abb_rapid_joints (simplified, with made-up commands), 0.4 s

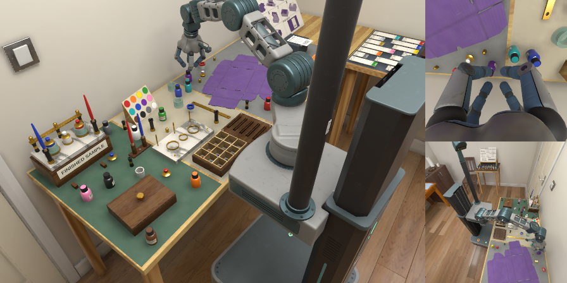R joints 49 -41 55 57 4 54 -62, 739 -223 878, 24 -8 -97, 63 77 9, 31, tips 0 -25 158, 25 0 157, 0 25 158, -25 0 157. Torso joints 569. Base. Camera -266 662 1595, 53 -53 -67, -73 -68 -3
MoveAbsJ [49.2,-41.3,54.6,57.2,4.3,53.7,-61.7], v10, fine, tool0;
g_MoveTo 30.5;
Set_thumb [0.0,-24.7,157.8];
Set_index [25.0,0.0,157.4];
Set_middle [0.0,24.8,157.6];
Set_ring [-24.7,0.0,157.2];
Set_torso [569.2];
Set_base [0.0,0.0,0.0];

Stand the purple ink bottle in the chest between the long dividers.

MoveAbsJ [42.8,-31.7,63.2,46.5,3.4,54.2,-64.1], v150, fine, tool0;
g_MoveTo 30.2;
Set_index [25.1,0.0,157.4];
Set_middle [0.0,24.4,157.5];
Set_ring [-24.5,0.0,157.1];
